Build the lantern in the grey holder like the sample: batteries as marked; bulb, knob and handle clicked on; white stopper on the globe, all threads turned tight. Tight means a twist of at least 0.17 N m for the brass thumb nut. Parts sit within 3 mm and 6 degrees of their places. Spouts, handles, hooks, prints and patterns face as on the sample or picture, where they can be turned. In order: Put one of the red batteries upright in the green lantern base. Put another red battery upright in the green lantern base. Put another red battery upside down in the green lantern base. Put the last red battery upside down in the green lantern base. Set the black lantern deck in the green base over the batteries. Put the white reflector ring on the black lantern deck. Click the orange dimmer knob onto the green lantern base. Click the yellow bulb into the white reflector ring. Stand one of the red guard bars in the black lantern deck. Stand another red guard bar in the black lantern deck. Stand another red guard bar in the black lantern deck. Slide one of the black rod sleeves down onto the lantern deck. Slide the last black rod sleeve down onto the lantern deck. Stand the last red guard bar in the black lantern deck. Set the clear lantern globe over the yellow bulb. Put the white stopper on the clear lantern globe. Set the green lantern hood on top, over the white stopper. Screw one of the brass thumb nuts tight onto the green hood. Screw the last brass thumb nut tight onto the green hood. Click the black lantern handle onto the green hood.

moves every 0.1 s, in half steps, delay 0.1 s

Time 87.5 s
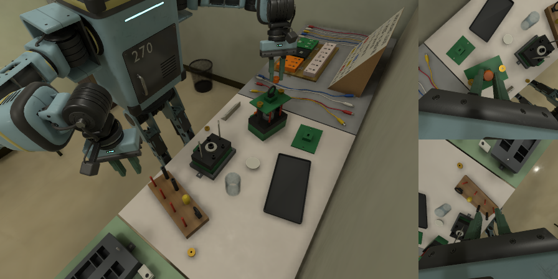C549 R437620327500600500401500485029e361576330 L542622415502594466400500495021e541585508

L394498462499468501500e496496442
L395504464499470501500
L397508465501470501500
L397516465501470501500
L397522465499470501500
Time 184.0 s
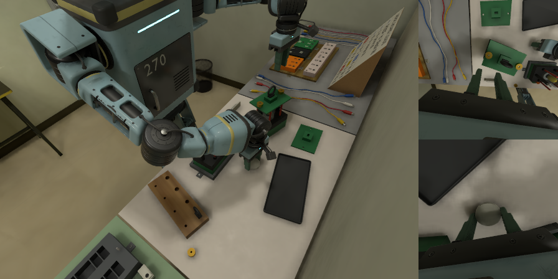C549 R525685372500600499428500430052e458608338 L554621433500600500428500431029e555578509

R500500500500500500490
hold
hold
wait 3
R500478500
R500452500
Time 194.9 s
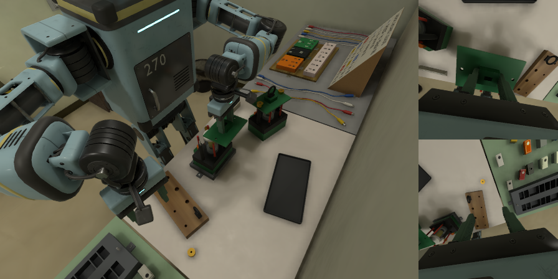C549 R456621301500600500429500430061e379574305 L495639380501600500442500419041e541594441

L436498507501502501500e486478472
L467518504
L489520503
hold
hold
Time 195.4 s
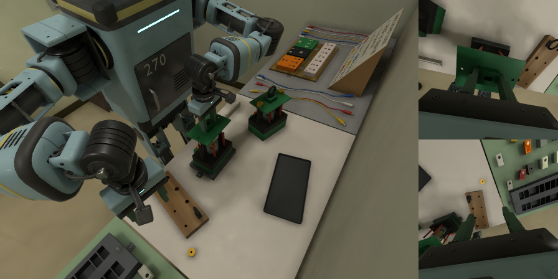C549 R456621301500600500429500430061e379574305 L486641381500600501441501419041e539593436

hold
L500510500
L501520499497500500500
L501522499
L501518499
L500516500
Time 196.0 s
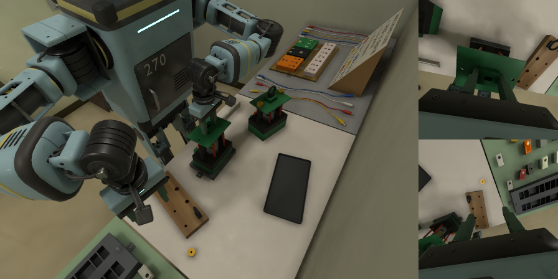C549 R456621301500600500429500430061e378574305 L486644381500600499441500419041e539595437

L500518500
L500518500
L500516500
L500512500
hold
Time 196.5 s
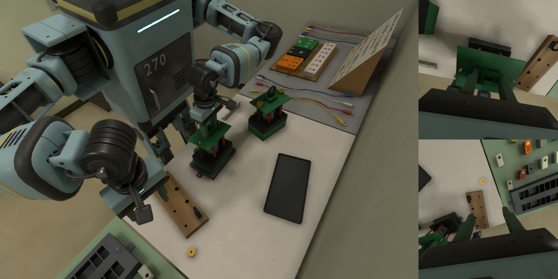C549 R456621301500600500429500430061e378574305 L486648381500600498441498419041e539597438

L500510500504500499500
hold
hold
L500504500
L500500500503500497510
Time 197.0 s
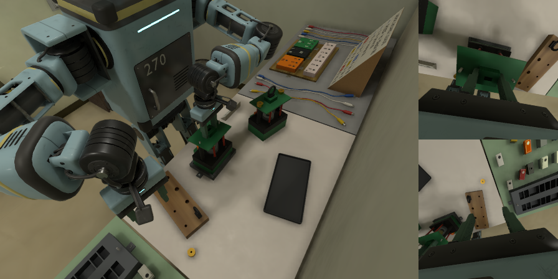C549 R456621301500600500429500430061e379574305 L486648381499600498441498419041e539597438

L500500500503500497507
hold
hold
hold
hold
R506520497500494500497 L500478500
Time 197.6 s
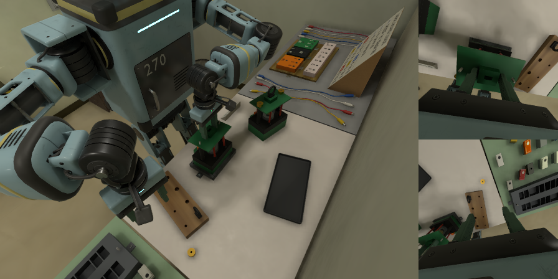C549 R456621301500600500429500430061e378574305 L486648381500600500441500419048e538597438

R513542493500484500491 L504456504
R520566489500476500500 L528448520
R525582486500472500495 L554452539
R528592486500470500500 L575462555
R528592486499468499496 L586472563e553476586
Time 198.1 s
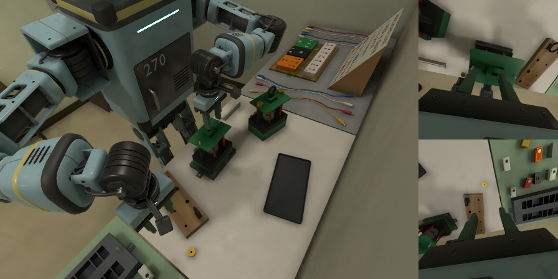C549 R460636298500600501443501418047e384580304 L494637387500600499441500419048e546591447

R523594486499470499500 L589476566
R521594487499472499496 L588478565
R520596489499476499500e534528500 L588478565
R518594490499478499500 L589478566
R514592491500484500500 L589478566
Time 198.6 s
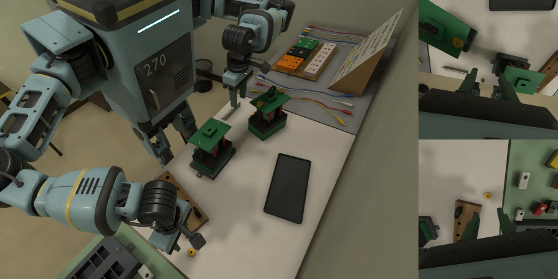C549 R467662295501600500466500406039e393588304 L518630405500600499441499419048e556586474

R508590494500488500500 L588480565
R504574496 L589478563
R501550499499498499497 L589478563
R500524500499498499497 L588478565
L584480563e490478575
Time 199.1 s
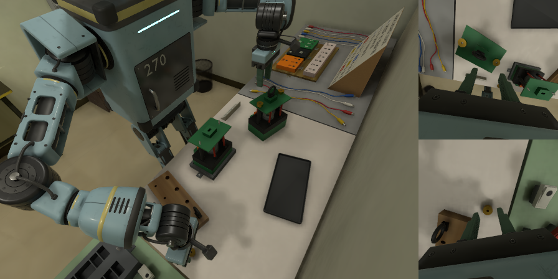C549 R469680293501600500473500404036e398596305 L542624422500600499441499419048e557582499

R500500500500500500500 L569482552e489480557
L548488537e492488537
L526494517
L509500506
L500498500501500499500
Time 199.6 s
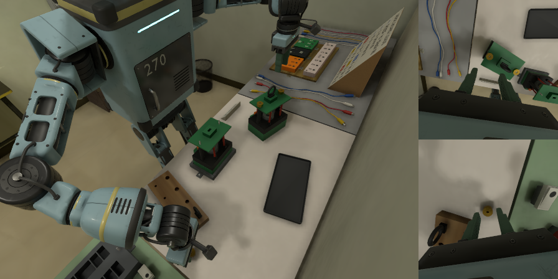C549 R469681294501600500474500404036e398596305 L555621432500600499441499419048e555579509

hold
R500502500
R501510501499502501500
R504520501
R503524500
